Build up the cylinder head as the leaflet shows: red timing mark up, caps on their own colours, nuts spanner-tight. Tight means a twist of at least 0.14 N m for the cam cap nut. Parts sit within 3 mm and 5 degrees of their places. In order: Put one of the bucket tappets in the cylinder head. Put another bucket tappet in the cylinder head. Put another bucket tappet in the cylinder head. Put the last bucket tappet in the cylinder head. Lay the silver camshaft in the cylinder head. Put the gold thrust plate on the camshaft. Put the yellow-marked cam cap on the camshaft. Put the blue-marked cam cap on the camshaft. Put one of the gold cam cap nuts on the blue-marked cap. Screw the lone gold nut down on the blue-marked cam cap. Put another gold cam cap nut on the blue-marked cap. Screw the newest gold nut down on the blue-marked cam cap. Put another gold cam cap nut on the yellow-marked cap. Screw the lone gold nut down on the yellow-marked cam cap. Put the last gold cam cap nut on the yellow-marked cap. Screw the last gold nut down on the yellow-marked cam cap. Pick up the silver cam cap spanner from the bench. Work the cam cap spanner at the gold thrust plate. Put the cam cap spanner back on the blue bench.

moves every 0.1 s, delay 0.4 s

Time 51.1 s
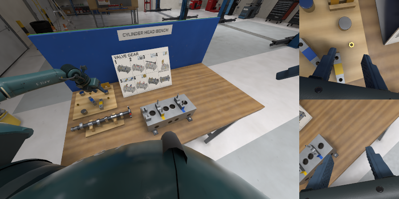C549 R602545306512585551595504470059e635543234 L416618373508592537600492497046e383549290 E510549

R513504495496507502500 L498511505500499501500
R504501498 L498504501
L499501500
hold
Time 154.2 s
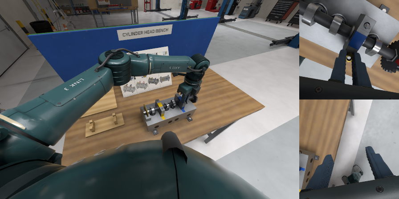C549 R618549300520595524577500436059e635539231 L545605340500600500586500551012e475542317 E510549

L500500500500561499500
L499500500500561499500
L499500500501561500500
L499500500501560500500
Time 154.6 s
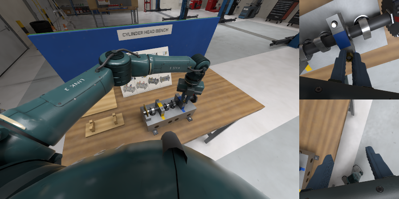C549 R618549300520595524577500436059e635539231 L545605340500600500594501467012e475542317 E510549

L499500500500560500500
L499500500500560500500
L499500500500561500500
L499500500500561500500
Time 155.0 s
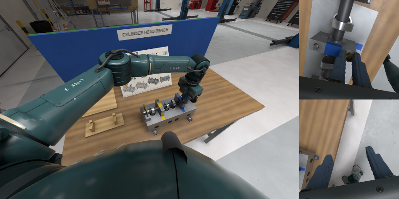C549 R618549300520595524577500436059e635539231 L545605340500600501535501406012e475542317 E510549

L499500500501560500500
L499500500501560500500
L499500501500560500500
L499500501500560500500
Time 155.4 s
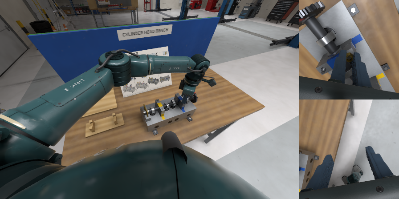C549 R618549300520595524577500436059e635539231 L545605340500600501451501413012e475542317 E510549

L500500501501560500500
L500500501501560500500
L500500501501561499500
L500500501500547500500
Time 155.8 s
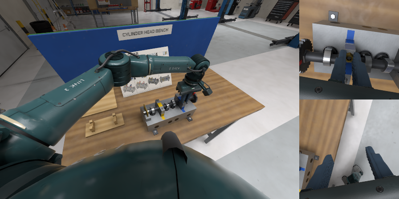C549 R618549300520595524577500436059e635539231 L545605340500600501402500482012e475542317 E510549

L500500500500524500500
hold
hold
L500500500500500500510
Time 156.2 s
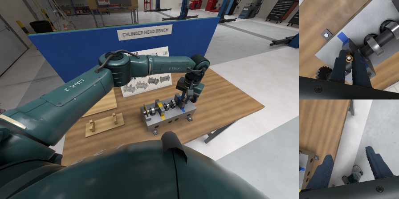C549 R618549300520595524577500436059e635539231 L545605340500600501422500562012e475543317 E510549

L500500501500500500509
hold
hold
L500500499500496500500
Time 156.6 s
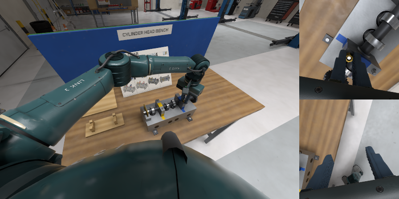C549 R618549300520595524577500436059e635539231 L545605340500600501430500571012e475543317 E510549

L500500499500476500500
L500500500500454500500
L500500500500442500500
L500500500500439500500
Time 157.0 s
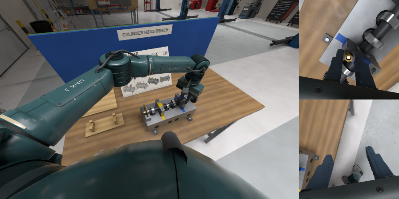C549 R618549300520595524577500436059e635539231 L545605340500600501430500571021e475543317 E510549

L500500500500439500500
L500500500500440500500
L500500500499440500500
L500500500499440500500
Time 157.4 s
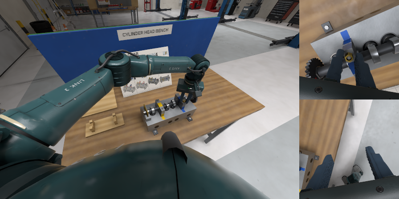C549 R618549300520595524577500436059e635539231 L545605340500600501401500514021e475543317 E510549

L500500500500440500500
L500500500500439500500
L500500500500440500500
L500500500500440500500
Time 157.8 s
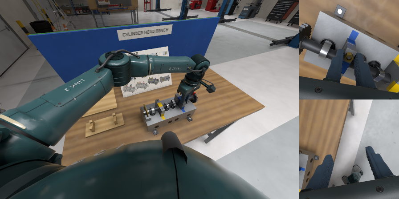C549 R618549300520595524577500436059e635539231 L545605340500600501426500433021e475542317 E510549

L500500500500440500500
L500500500500439500500
L500500500499440500500
L500500500499439500500
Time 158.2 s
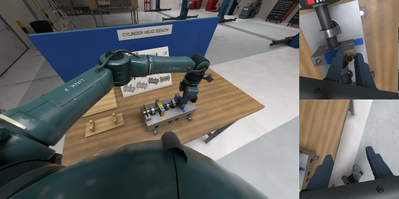C549 R618549300520595524577500436059e635539231 L545605340500600501503501400021e475542317 E510549

L500500500500439500500
L500500500500439500500
L500500500500440500500
L500500500499440500500
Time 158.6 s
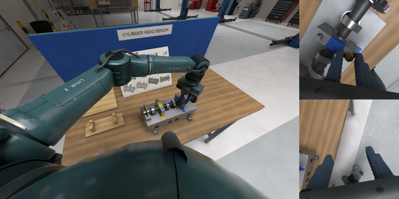C549 R618549300520595524577500436059e635539231 L545605340500600500579500438021e475542317 E510549

L500500500499440500500
L500500500499440500500
L500500500500439500500
L500500500500443501500
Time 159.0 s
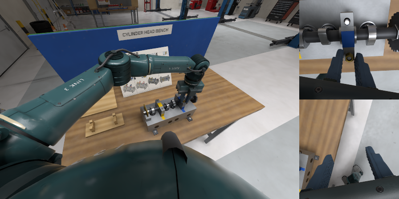C549 R618549300520595524577500436059e635539231 L545605340500600501598500521021e475542317 E510549

L500500500499464500500
L500500500499486500500
hold
hold
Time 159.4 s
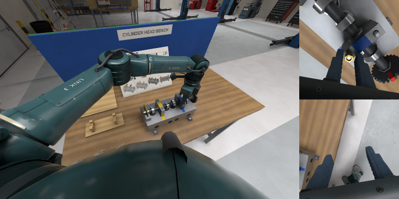C549 R618549300520595524577500436059e635539231 L545605340500600501538499592021e475542317 E510549

L500500500500500500479
hold
hold
hold
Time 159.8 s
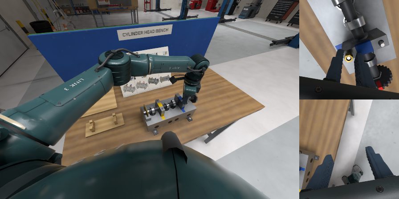C549 R618549300520595524577500436059e635539231 L545605340500600500526500596021e475542317 E510549

L500500500501504500500
L500500500501525500500
L500500500500547500500
L500500500500558500500
